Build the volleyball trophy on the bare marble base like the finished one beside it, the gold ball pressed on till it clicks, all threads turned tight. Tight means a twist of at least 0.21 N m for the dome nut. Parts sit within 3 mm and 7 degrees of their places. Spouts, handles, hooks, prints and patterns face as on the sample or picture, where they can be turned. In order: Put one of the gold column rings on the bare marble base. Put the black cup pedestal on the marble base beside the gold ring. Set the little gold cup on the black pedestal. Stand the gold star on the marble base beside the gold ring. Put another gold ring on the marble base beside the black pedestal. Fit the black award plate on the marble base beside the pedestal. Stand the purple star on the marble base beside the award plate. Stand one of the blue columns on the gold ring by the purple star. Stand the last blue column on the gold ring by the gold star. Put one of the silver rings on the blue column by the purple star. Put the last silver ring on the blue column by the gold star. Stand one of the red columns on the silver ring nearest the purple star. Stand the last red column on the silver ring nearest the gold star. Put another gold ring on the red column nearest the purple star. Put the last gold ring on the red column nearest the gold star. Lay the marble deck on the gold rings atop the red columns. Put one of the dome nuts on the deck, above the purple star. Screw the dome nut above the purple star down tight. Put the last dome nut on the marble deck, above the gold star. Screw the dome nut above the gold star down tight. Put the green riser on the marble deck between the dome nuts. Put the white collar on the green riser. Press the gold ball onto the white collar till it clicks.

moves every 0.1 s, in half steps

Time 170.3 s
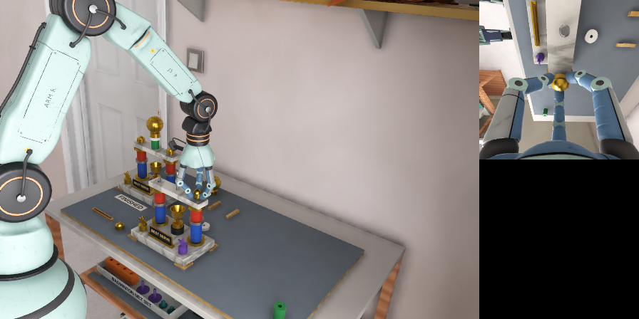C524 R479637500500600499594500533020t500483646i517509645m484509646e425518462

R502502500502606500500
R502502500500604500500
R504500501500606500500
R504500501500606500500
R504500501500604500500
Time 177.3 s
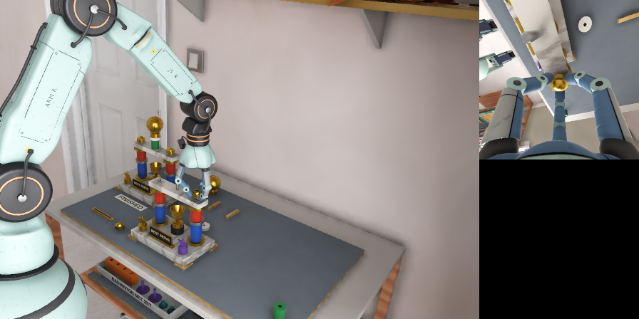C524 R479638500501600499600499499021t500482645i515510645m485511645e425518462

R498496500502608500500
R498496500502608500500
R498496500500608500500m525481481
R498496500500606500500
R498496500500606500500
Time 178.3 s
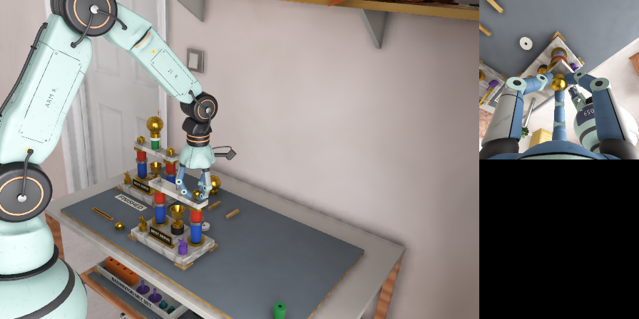C524 R479638500500600500455500411021t500481646i515509645m485510645e425518462

R500496500500562500500
Rm524481482
Rt500520489i478486485m521482484
Rt500515493i484489490m516485489
Ri484488490
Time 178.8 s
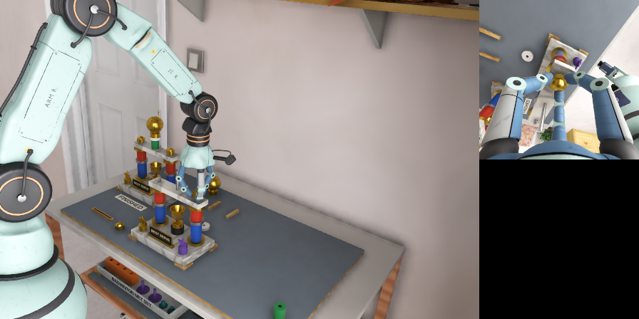C524 R479638500500600500433500426021t500481646i515510645m484509645e425518462

Rt500516492
R500494500
hold
R500494500t500517491i482488489m518485487
Rt500520490i480486487m521484485
Rt500522488i477485484m524482482
Rt500523487i476484483m525482481
R500494500500498498500t500512494i487491492m513490492
R500494500500490498500t500499500i500500501m500500501
R500494502500484500500t500498500i502501500m498501500
R500496502500482500500t500496500i504502500m497502500
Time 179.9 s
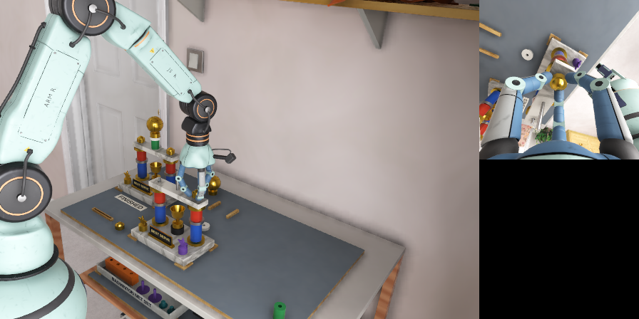C524 R479637500501600500438500422025t500479646i517511646m482510647e425518462

R500500500500464500500
R500502500500430500500t500498500
R500502500500404500500
R500502498498398500500i501500500m499501500
R500500498498398500500t500499500i502500500m498501500
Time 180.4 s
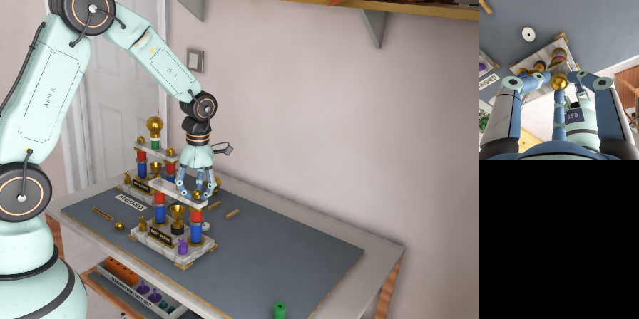C524 R479637500501600500500500400031t500476646i520512646m480511646e425518462

R500500500500396500500
R500500500500396500500i502501500
R500500500500398500500i501501501
R500500500500396500500
R500500500498398500500
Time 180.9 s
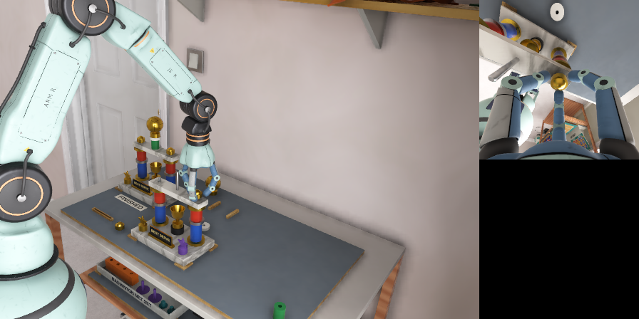C524 R479637500501600500583500444034t500475646i522513646m478512646e425518462

R500500500498396500500
R500500500500396500500
R500500500500398500500
R500500500500396500500
R500500500498396500500
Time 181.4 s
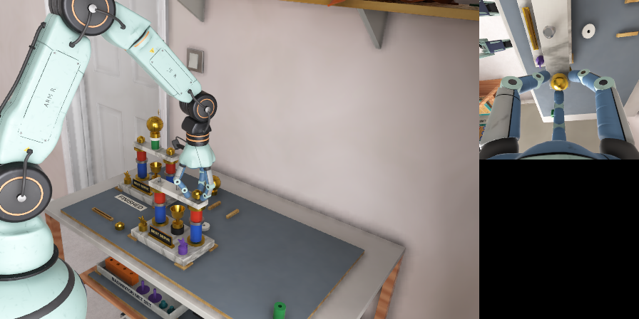C524 R479637500501600500592499538034t500475646i522513647m478512646e425518462

R500500500498398500500
R500500500500398500500
R500500500500398500500
R500500500498398500500
R500500500498396500500
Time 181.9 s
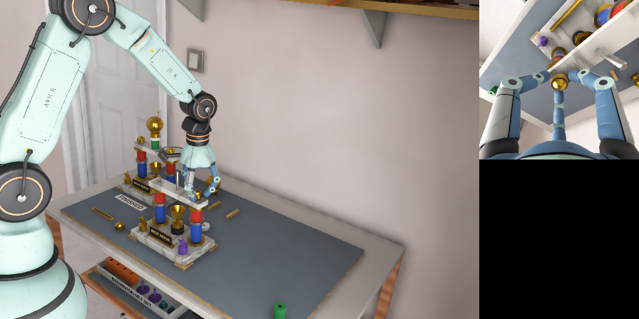C524 R479637500501600500521500598034t500475646i522513647m478512646e425518462

R500500500500396500500
R500500500500398500500
R500500500500396500500
R500500500498396500500
R500500500498398500500
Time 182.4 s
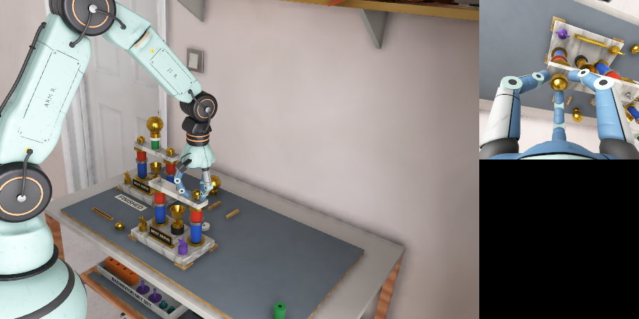C524 R479637500501600500431501572034t500475646i522513647m478512646e425518462

R500500500500396500500
R500500500500396500500
R500498500500396500500
R500498500500418500500t500504500i496497500m504498500
R500500500500454500500
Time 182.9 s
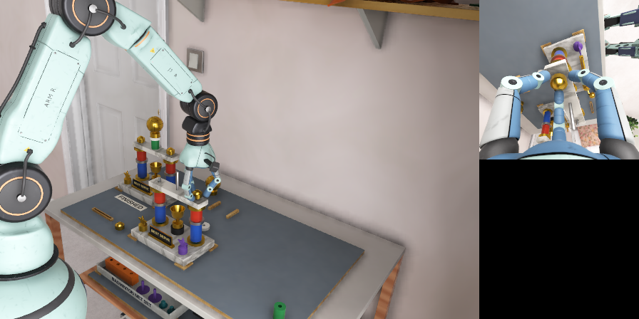C524 R479637500500600500401500489032t500476646i521512647m479512646e425518462

R500502500500482500500t500504500i495497500m504498500
R500500500500492500500t500504500i496498500m504498500
R500500500500520500500t500506498i491495496m508496497
R500500500500566500500t500513494i482490489m517490490
R500500500500598500500t500518490i476486483m523486484
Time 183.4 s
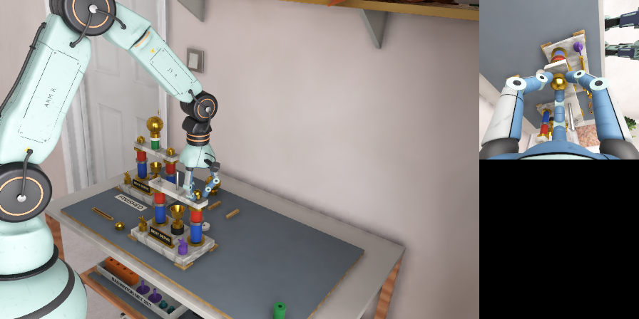C524 R479637500500600500400500502022t500481646i517509646m484510646e425518462

R500500500500608500500i476487485
R500498500500606500500t500520489i474485482m525483482
R500498500500606500500t500521488i473485481
R500498500500608500500
R500498498500606500500
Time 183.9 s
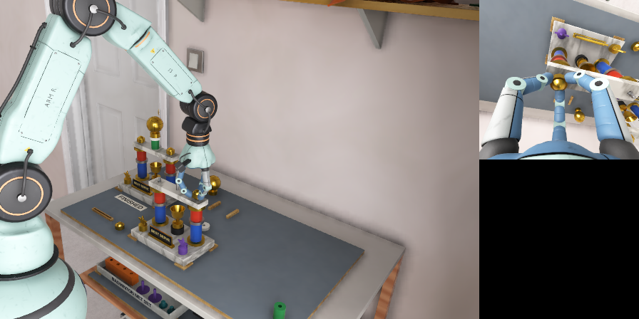C524 R479638500500600500449501586021t500482645i516509646m485510645e425518462

R500498498500606500500
R500498500502610500500
R500498500502608500500i473484481m525482482
R500496498500606500500
R500496498500606500500
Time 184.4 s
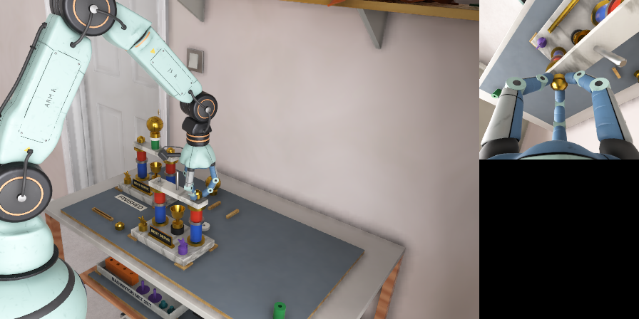C524 R479638500500600500545500589021t500482645i516510646m485511645e425518462

R500498498500608500500
R499496498500610500500
R499496498500608500500
R499498498500608500500m524481482
R499496498502608500500
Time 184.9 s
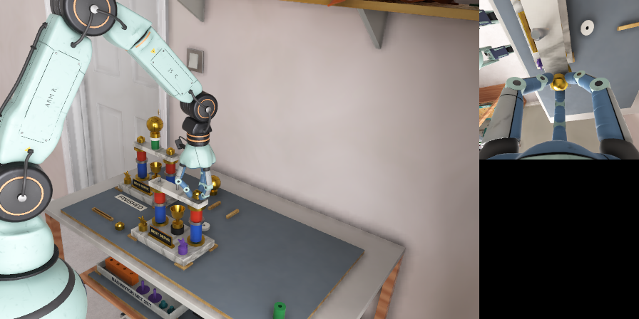C524 R479638500500600499600500509021t500482645i516509646m485511645e425518462

R499496498502606500500
R498496500500608500500
R498496500500610500500
R498496500500608500500
R498496500500606500500
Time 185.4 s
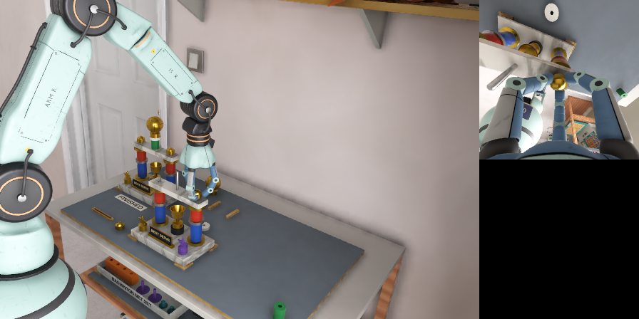C524 R479638500500600500560500420021t500482645i516509646m485510645e425518462

R498496500500606500500
R498496500500606500500
R498496500500608500500m524480481
R498496500500606500500
R498496500500606500500
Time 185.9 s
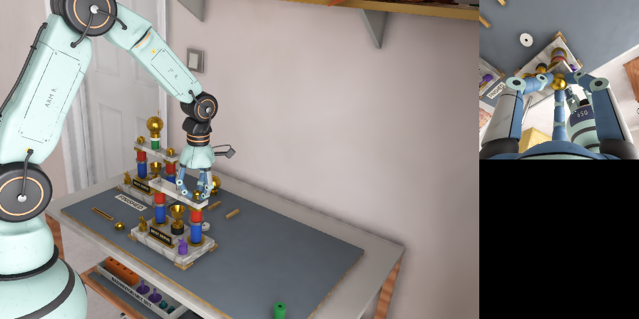C524 R479638500500600500465500406021t500481645i516509646m484510645e425518462

R500496500500584500500
R500496500500542500500
Rt500519490i477486484m521483484
Rt500515493i482489489m516485489
hold
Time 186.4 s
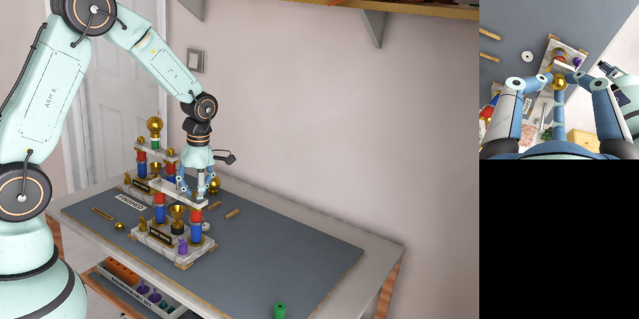C524 R479638500500600500432500426021t500481646i516509646m484509645e425518462

R500496502500496498500t500508496i490494495m509492495
R500498502500488500500t500501500i499500500m501500500
R500498502500484500500t500498500i502501500m499501500
R500500500500484500500t500497500i502501500m498502500
R498500500500464500500
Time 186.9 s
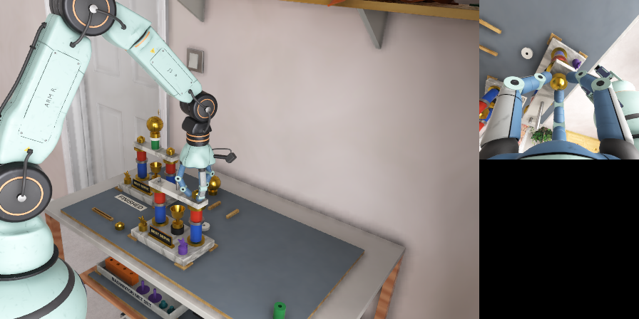C524 R479638500500600500443500418027t500478646i518511646m482511646e425518462

R500500500500428500500i501500499
R500500500500404500500t500500499
R500502500500394500500i502501500m499500500
R500500500500396500500t500499500m498501500
R500500500500396500500t500498501i502501500
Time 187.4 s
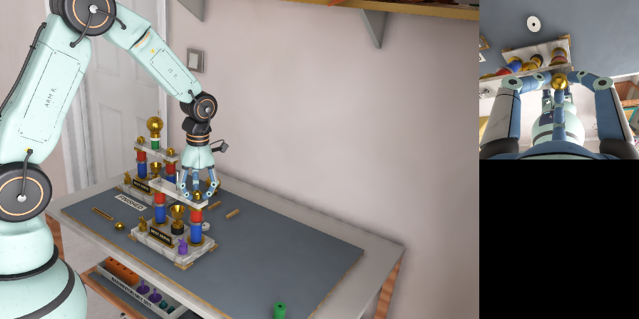C524 R479638500500600500529500404030t500477645i520512646m480512646e425518462

R500500500500394500500i502501500m498501500
R500500500500394500500
R500500500500394500500t500499501i501500501
R500500500500396500500
R500500500498394500500
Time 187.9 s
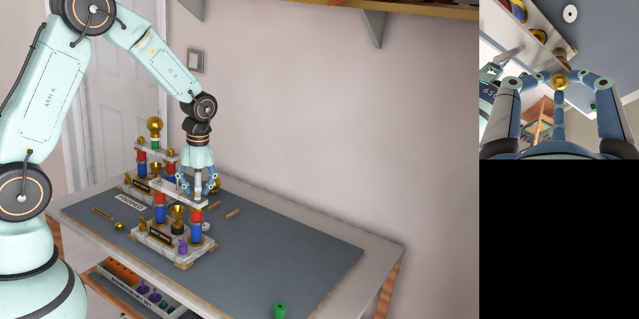C524 R479638500500600500596500473034t500475647i522513647m478512646e425518462

R500500500498394500500
R500500500500396500500
R500500500500394500500
R500500500500394500500
R500500500500396500500
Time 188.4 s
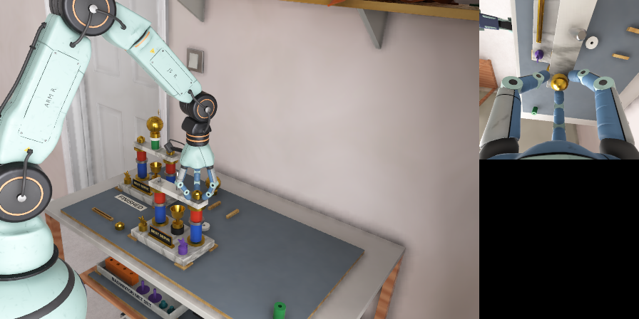C524 R479638500500600500576500565034t500475647i522513647m478512646e425518462

R500500500500394500500
R500500500500396500500
R500500500498394500500
R500500500498396500500
R500500500500396500500
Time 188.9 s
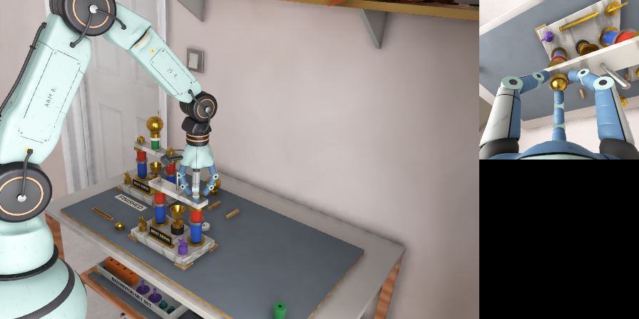C524 R479638500500600500497500600034t500475647i522513647m478512646e425518462

R500500500500396500500
R500500500500394500500
R500500500500396500500
R500500500500396500500
R500500500500396500500
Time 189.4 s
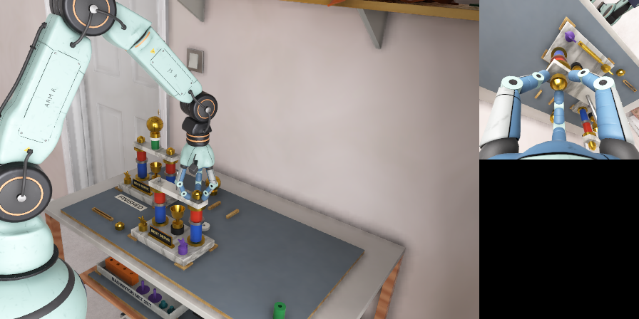C524 R479638500500600500410500543034t500475647i522513647m478512646e425518462

R500500500500396500500
R500500500500394498500
R500500500500416498500t500506500i495497500m503498501
R500500500498456500500
R500500500498482500500t500506500i495497500m504498501
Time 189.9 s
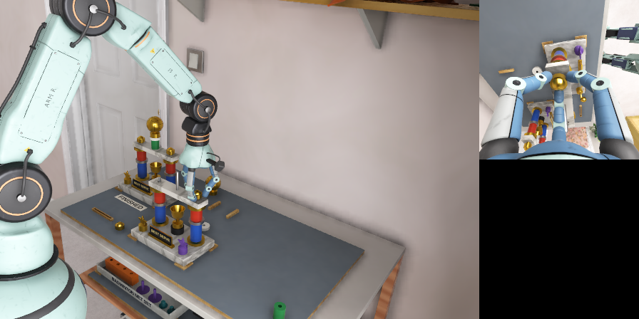C524 R479638500501600499403500475027t500479647i518511647m481511647e425518462

R500500500500492500500t500502499i498499499m502499499
R500500500500520500500t500508496i490494495m510495495
R500500500500566500500t500515493i482490490m517490490
R500500500502598500500t500514494i484491491m515491492
R500498500502608500500t500515493i481490489m517489490
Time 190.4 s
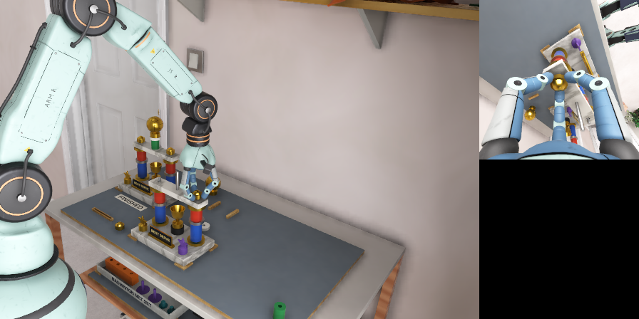C524 R479638500500600500403500525022t500481646i517509646m484510646e425518462

R500498500500610500500t500517491i479489487m519487488
R500498502500610500500t500518490i477488485m521486486
R500498500500610500500t500519490i476488485m522485485
R500498500500608500500i475488484m523485485
R500498500500606500500t500520489i474487483m524484484
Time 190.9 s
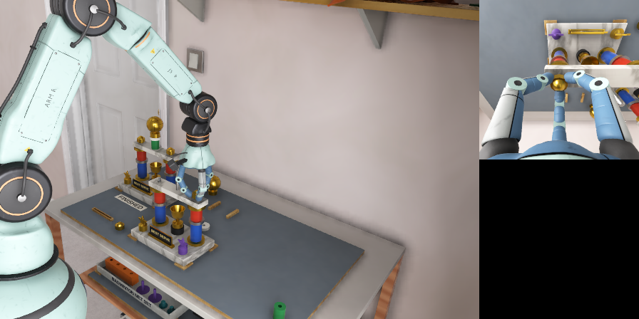C524 R479638500501600499472501596021t500482646i516508646m484510646e425518462

R500496500502608500500
R500496500502608500500i474488483
R500498500500610500500
R502496500500610500500
R502496500500608500500
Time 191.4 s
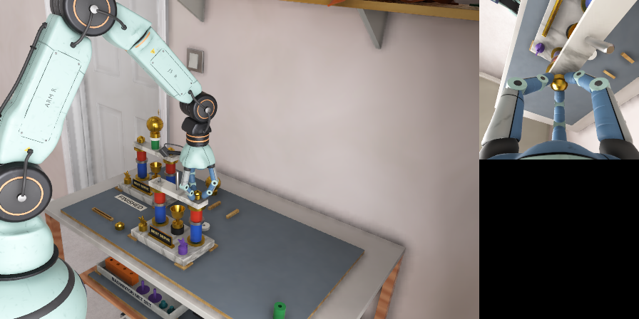C524 R479638500500600500567500574021t500482646i516509646m484510646e425518462

R500496498500608500500
R500496498502608500500i473488482m524483483
R500496498502610500500
R500496498500608500500
R500496498500608500500
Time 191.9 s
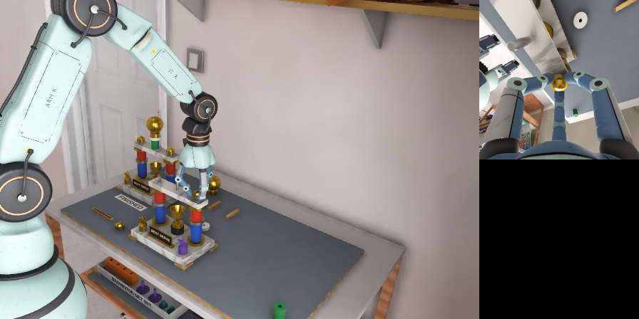C524 R479638500500600500598500482021t500482646i516509646m483510646e425518462

R500496498500608500500
R499496498500610500500
R499496498500610500500
R499496498500610500500
R499496498500608500500
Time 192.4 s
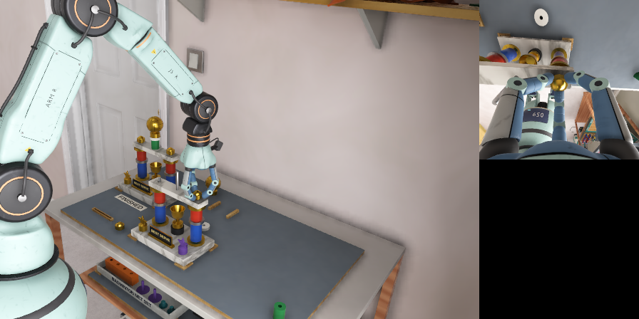C524 R479638500500600500535500406021t500482646i516509646m483510646e425518463

R499496498500606500500
R497496497500608500500
R497496497500610500500
R496496499500608500500
R496496499500584500500
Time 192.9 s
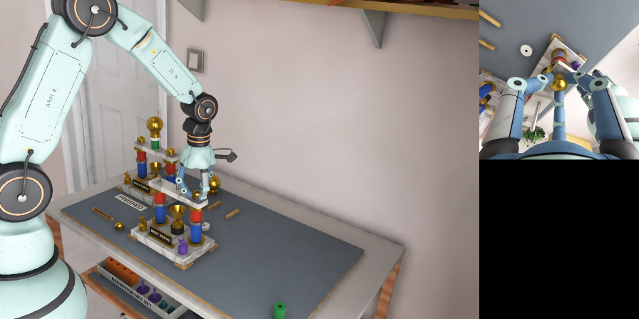C524 R479638500500600500441500419021t500482646i516509646m483510646e425518462

R498496500500542500500
hold
hold
R496496499500492500500t500516492i479491488m518486488
R496496499500484500500t500505498i492497497m507495497
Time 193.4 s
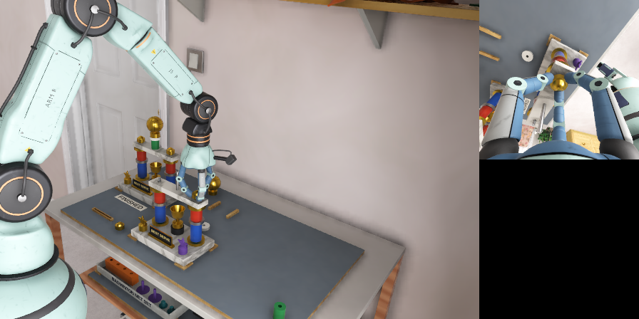C524 R479638500500600500434500425021t500482646i516509646m483510646e425518462

R498498500500482500500t500499500i501500500m499501500
R498498501500476500500t500497500i503501500m498502500
R498500501500444500500t500497500i504502500m497503500
R498500500500410500500
R500500500500396500500m499501500
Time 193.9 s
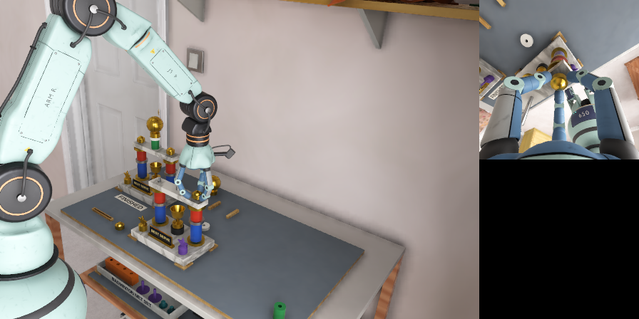C524 R479638500500600500482500402030t500477646i520511646m479512646e425518462

R500500500500392500500t500498500i501501500m499500500
R500500500500392500500i501501500m499500500
R500500500500394500500t500498500i502501500
R500500500498394500500
R500500500498394500500
